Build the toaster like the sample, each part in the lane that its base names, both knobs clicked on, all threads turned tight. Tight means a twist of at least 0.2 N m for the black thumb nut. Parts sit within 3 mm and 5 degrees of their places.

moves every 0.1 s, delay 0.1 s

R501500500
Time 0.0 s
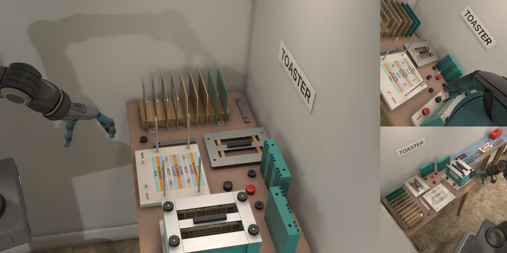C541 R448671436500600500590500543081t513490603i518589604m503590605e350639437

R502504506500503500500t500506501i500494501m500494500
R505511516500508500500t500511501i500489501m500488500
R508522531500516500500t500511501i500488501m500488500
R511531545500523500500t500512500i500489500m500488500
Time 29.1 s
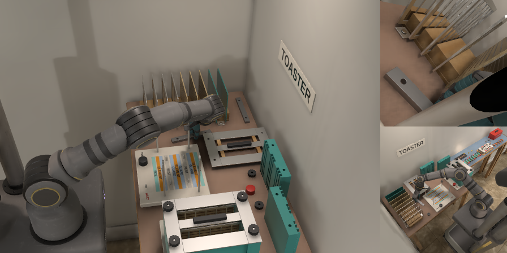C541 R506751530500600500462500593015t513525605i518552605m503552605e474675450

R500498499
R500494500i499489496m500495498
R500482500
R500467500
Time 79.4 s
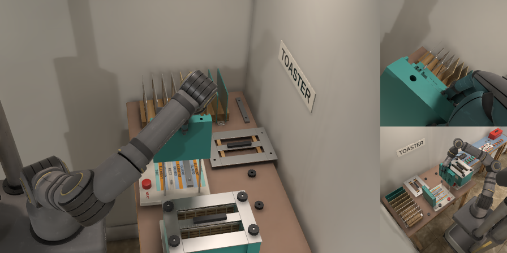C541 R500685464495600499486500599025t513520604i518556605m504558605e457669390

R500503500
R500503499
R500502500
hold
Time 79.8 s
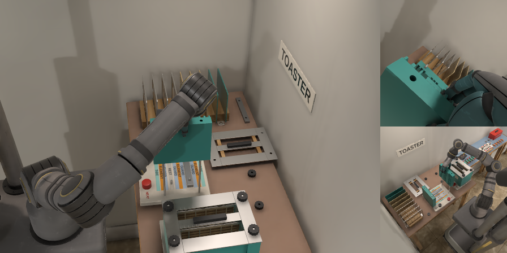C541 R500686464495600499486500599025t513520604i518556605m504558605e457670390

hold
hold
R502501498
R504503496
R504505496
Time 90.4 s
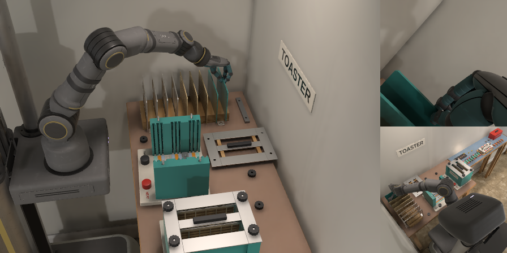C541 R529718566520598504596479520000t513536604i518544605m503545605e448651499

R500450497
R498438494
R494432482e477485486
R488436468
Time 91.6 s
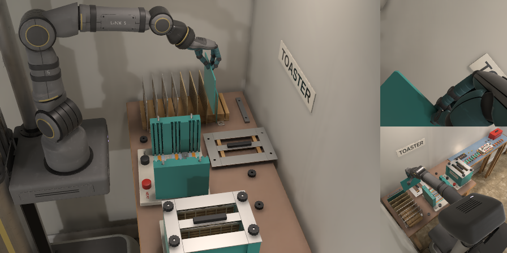C541 R515681524520598503596479518000t513536604i518544605m503545605e404639500

R473485428
R473485428
R474490430500501500500
R475498433
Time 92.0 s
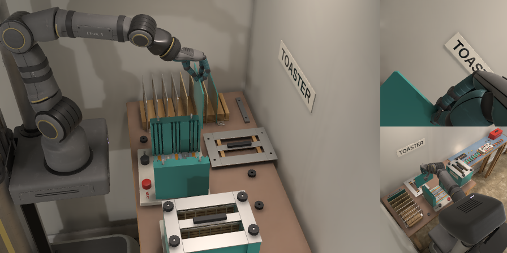C541 R507676500521598504596479516000t513536604i518544605m503545605e394641499

R480510448
R488520467499501501500
R495521485
R499514495
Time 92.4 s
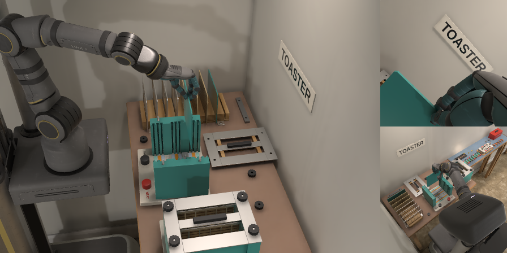C541 R502680487521598504596479516000t513536604i518544605m503545605e391641497

hold
hold
R501500500
hold
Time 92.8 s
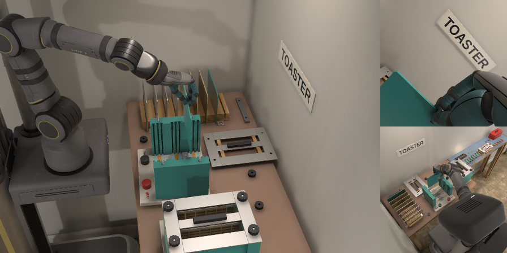C541 R501682486521598503597479515000t513536604i518544605m503545605e391641497

hold
hold
R502500499
hold
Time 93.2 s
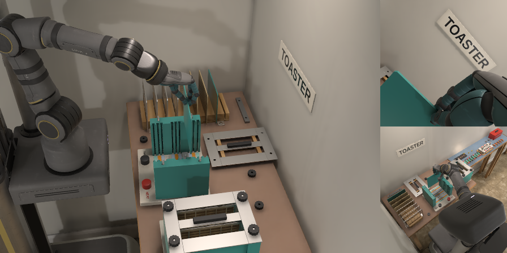C541 R502682486521598503597479515000t513536604i518544605m503545605e391641497

hold
hold
R503500500
R511500503
R521501505499500500500
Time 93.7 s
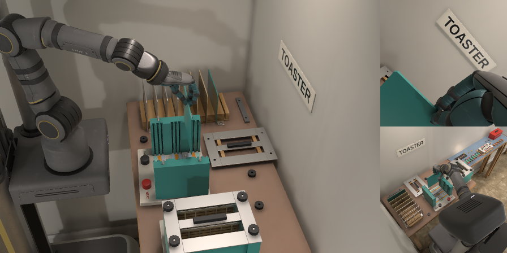C541 R502682486521598503597479515000t513536604i518544605m503545605e392641497

R528502506498500500500
R528503506498500500500
R519502504
hold
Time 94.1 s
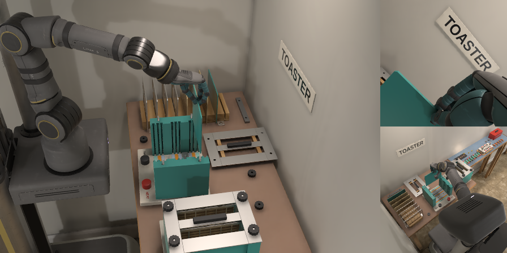C541 R510683488520598501597480516000t513536604i518544605m503545605e400639495

R503499501
R501499500
hold
hold
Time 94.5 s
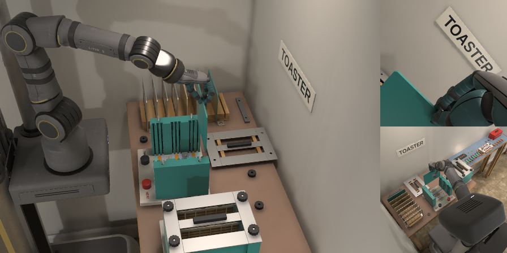C541 R512683489521598501597479516000t513536604i518544605m503545605e400639495

R500500499499501500500
R500501499
R500502499t508540470i497469478m502484490
R501504499499500500500
R501505499
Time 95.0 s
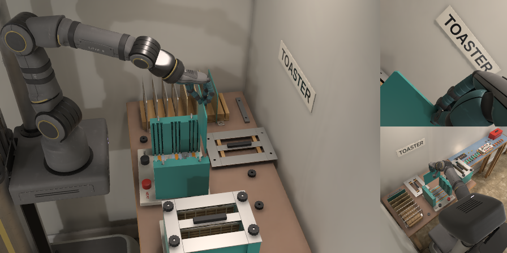C541 R512683489521598500597480515000t513536604i518544605m503545605e400639495

R501507500
R500506502
R500504503
R500503501502500501500
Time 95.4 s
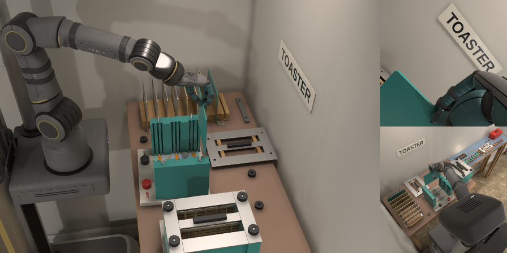C541 R512686489521598499597480515000t513536604i518544605m503545605e400639495

R501504498503500501500
R501505495504500501500
R501505493504500500500
R501503495
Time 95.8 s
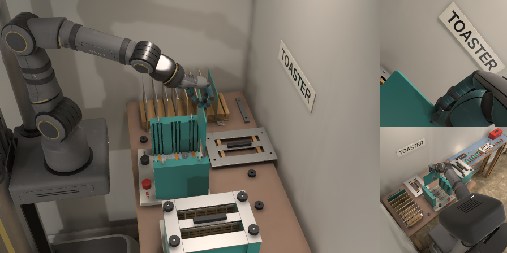C541 R512687489520598502597480515000t513536604i518544605m503545605e401639495

hold
R501500499
hold
hold
R501509499
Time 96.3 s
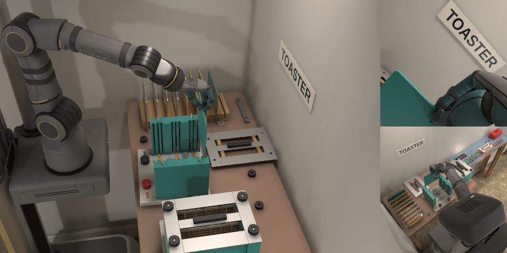C541 R512688488520598504597479514000t513536604i518544605m503545605e401639494

R501520499
R500532499
R500539499
R500545499
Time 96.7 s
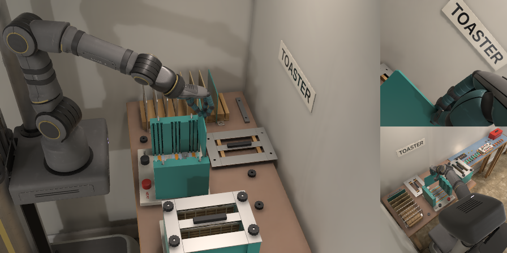C541 R512696488520598504597479514000t513536604i518544605m503545605e403639493

R501548499
R501546499
R500540499
R500531499
